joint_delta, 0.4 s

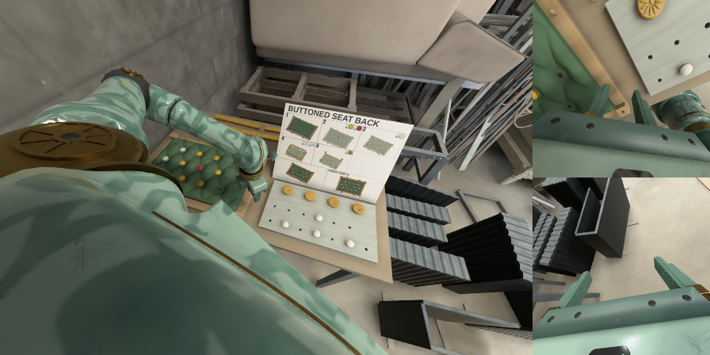R joints -31 18 4 47 21 31 21, 77 -501 655, 64 -37 -68, -65 -74 -20, 110. L joints 68 70 -103 128 82 -81 71, 289 297 941, 0 1 -100, -31 -95 0, 40. Torso joints 451. Base. Head 43 54. Camera 86 50 1478, 43 40 -81, 68 -73 0

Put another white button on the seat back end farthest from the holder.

R501500499499500501500500 L500308505484521413699500 B500500500
